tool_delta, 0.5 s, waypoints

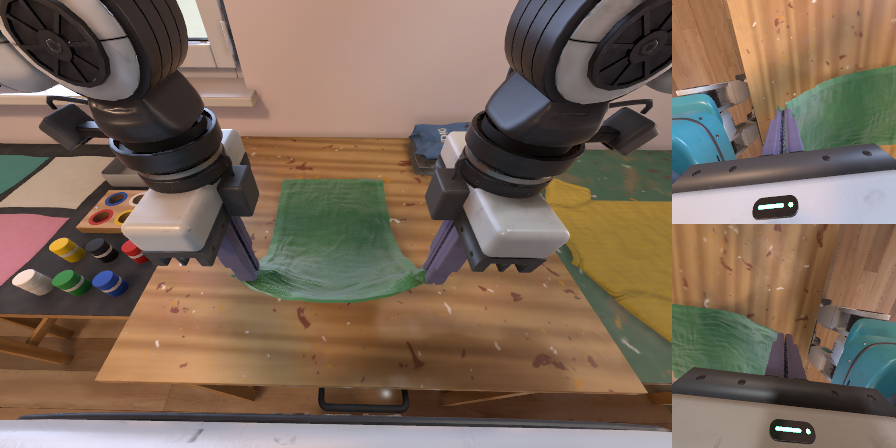R 131 289 155, 0 100 0, -2 0 -100, 3. L -120 290 162, 0 100 0, 2 0 100, 4. Base. Camera 1303, 0 77 63, 100 0 0

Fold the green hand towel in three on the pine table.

R498506500498499500498 L504494499502501500503 B500500500
